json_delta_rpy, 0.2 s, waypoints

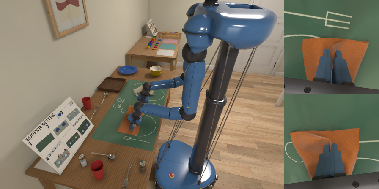R 435 -94 807, 27 0 -96, -96 0 -27, 2. L 432 171 806, 28 0 -96, 96 0 28, 10. Base. Camera 124 1017 1719, 21 -80 -56, -97 -25 -1

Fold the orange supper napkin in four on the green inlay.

{"right": {"position": {"x": -2.9, "y": 0.0, "z": -4.3}, "rotation": {"roll": 0.2, "pitch": -0.7, "yaw": 0.0}, "grip": 0.00}, "left": {"position": {"x": -1.8, "y": -0.1, "z": -3.2}, "rotation": {"roll": 0.0, "pitch": -0.1, "yaw": 0.0}, "grip": 0.06}, "base": {"forward": 0.0, "left": 0.1, "turn_left": 0.1}}
